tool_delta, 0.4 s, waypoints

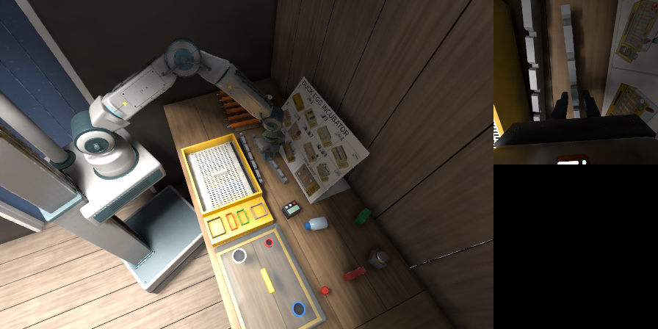R 97 844 608, 0 100 0, 88 0 48, 28. Base. Camera 881, 0 83 55, 100 0 0

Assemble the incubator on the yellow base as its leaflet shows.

R500500507500500500500 B500500500
